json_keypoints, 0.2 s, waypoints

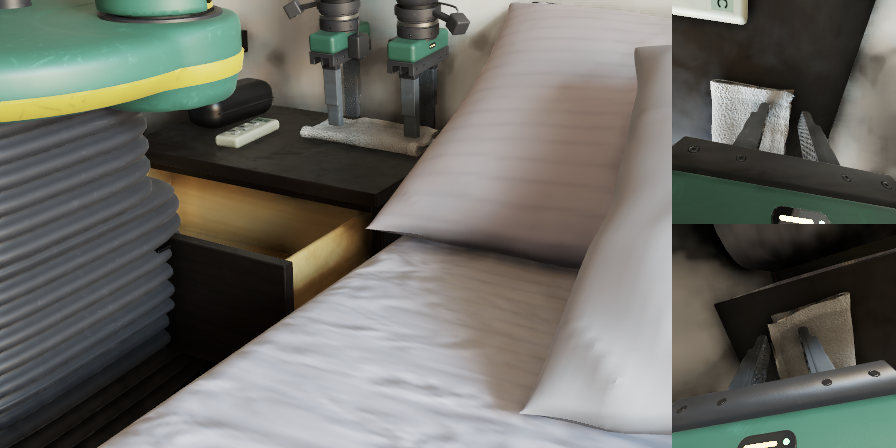R 573 -275 185, 8 0 -100, -99 8 -8, 39. L 582 -134 185, 8 0 -100, 99 -8 8, 39. Base. Camera -712 -856 570, 81 46 -37, 49 -87 -1
{"right": {"points": [563.0, -274.7, 305.0, 602.5, -277.6, 187.9, 543.5, -272.7, 183.0]}, "left": {"points": [572.1, -133.4, 304.4, 611.8, -136.0, 187.3, 552.7, -131.2, 182.3]}, "base": [0.0, 0.0, 0.000]}

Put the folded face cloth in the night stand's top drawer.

{"right": {"points": [561.8, -273.8, 323.1, 604.2, -277.2, 206.4, 540.3, -271.8, 200.7]}, "left": {"points": [571.9, -132.9, 321.5, 614.1, -137.5, 204.7, 550.1, -131.8, 199.2]}}
